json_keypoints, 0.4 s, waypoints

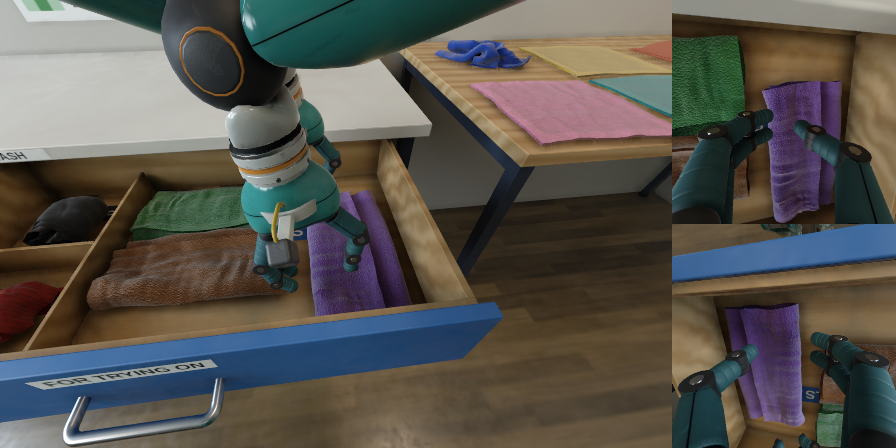R 381 -6 774, -4 -19 -98, -2 98 -19, 58, tips 0 -38 146, 12 37 147, -12 37 147. L 559 -1 771, 18 -19 -97, -4 -98 18, 22, tips 0 20 145, 12 -19 146, -12 -20 146. Base. Head -6 46. Camera 188 -8 1048, 69 -7 -72, -10 -100 0
{"right": {"points": [385.2, 16.8, 892.0, 381.4, -44.7, 781.8, 379.8, 32.2, 766.8], "thumb": [0.0, -38.3, 145.6], "index": [11.5, 37.1, 146.8], "middle": [-11.5, 37.1, 147.0]}, "left": {"points": [537.3, 21.5, 887.3, 558.3, -21.6, 775.3, 559.8, 20.0, 767.6], "thumb": [0.0, 19.8, 144.9], "index": [11.5, -19.5, 146.4], "middle": [-11.5, -19.8, 146.2]}, "base": [0.0, 0.0, 0.000], "head": [-0.097, 0.798]}

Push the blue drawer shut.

{"right": {"points": [386.6, -0.7, 938.5, 383.0, -57.2, 825.6, 381.4, 20.5, 814.2], "thumb": [0.0, -38.4, 145.6], "index": [11.5, 37.6, 146.9], "middle": [-11.5, 37.5, 147.1]}, "left": {"points": [536.0, 23.4, 932.9, 553.8, -9.8, 817.8, 554.6, 23.6, 813.2], "thumb": [0.0, 14.7, 144.4], "index": [11.5, -14.2, 145.8], "middle": [-11.5, -14.5, 145.2]}, "base": [0.3, 0.2, 0.000]}
